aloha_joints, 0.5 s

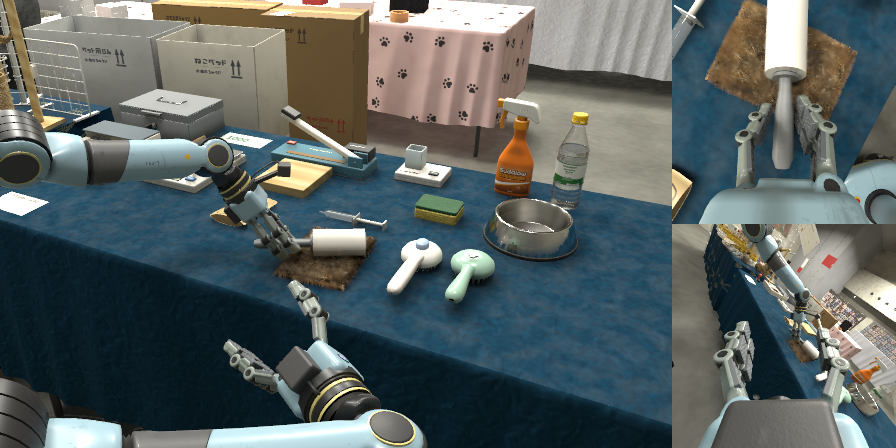R joints 37 2 41 89 -104 -143, 505 -34 205, -22 98 1, 76 16 63, 80. L joints 32 21 47 -138 51 -42, 638 405 31, 55 -18 -81, -30 -96 2, 32. Torso joints 463. Camera 398 -602 646, 28 83 -48, 95 -32 0
[0.557, 0.363, 0.824, -2.405, 0.887, -0.726, 0.31, 0.652, 0.028, 0.723, 1.547, -1.808, -2.490, 0.77, 0.463]

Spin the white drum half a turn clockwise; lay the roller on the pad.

[0.537, 0.372, 0.868, -2.404, 0.903, -0.708, 0.46, 0.651, 0.028, 0.727, 1.548, -1.808, -2.489, 0.77, 0.463]
